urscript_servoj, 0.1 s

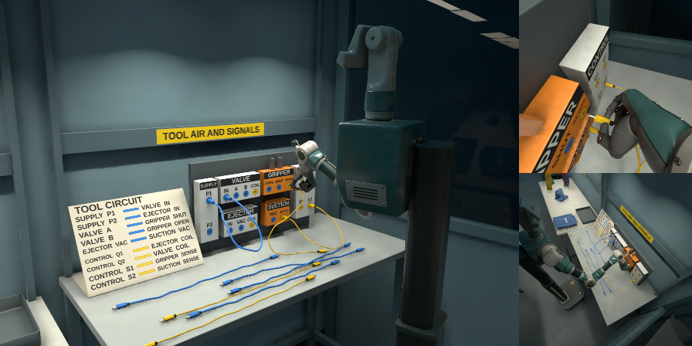R joints 24 33 7 94 8 -100 107, 571 -455 215, 55 16 -82, -25 -91 -34, 1, tips 18 34 106, 18 57 108, 7 45 63, -10 43 56, -22 41 51. Torso joints 852. Base. Camera -340 1050 661, 58 -79 -21, -81 -59 1
servoj([0.4224, 0.5806, 0.1172, 1.6488, 0.1366, -1.7485, 1.8706])
rq_move(251)
set_thumb([0.018, 0.034, 0.106])
set_index([0.018, 0.057, 0.108])
set_middle([0.007, 0.045, 0.063])
set_ring([-0.010, 0.043, 0.056])
set_little([-0.022, 0.041, 0.051])
set_torso([0.852])
set_base([0.000, 0.000, 0.0000])

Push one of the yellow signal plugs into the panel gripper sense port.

servoj([0.4429, 0.5719, 0.0986, 1.6313, 0.1096, -1.7571, 1.8928])
rq_move(254)
set_thumb([0.020, 0.053, 0.094])
set_index([0.023, 0.038, 0.094])
set_little([-0.021, 0.041, 0.051])
set_base([0.000, 0.000, -0.0003])
